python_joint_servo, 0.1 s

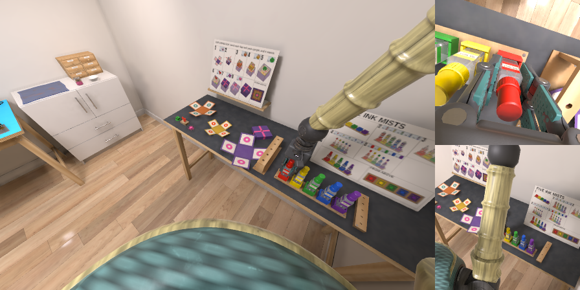R joints 148 8 5 130 -26 -20 51, 561 -219 74, 0 1 -100, 45 89 1, 29. Torso joints 595. Camera 128 16 623, 67 14 -73, 21 -98 0
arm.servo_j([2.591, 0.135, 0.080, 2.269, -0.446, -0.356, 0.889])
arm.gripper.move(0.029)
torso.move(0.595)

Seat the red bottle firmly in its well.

arm.servo_j([2.573, 0.130, 0.076, 2.265, -0.447, -0.340, 0.888])
arm.gripper.move(0.000)
